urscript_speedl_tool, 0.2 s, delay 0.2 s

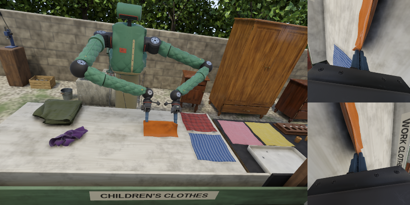R 33 689 954, 7 74 -67, 7 -67 -74, 2. L 254 689 974, 6 74 -67, -7 67 74, 2. Base. Camera 1565, 6 48 87, 99 -12 0

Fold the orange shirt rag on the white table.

speedl(in_tool([0.000, -0.113, -0.021, -0.22, 0.01, 0.01]), a=5) # right
rq_move(255) # right
speedl(in_tool([0.000, 0.112, -0.021, 0.22, 0.02, -0.02]), a=5) # left
rq_move(255) # left
set_base([0.000, 0.000, 0.00])
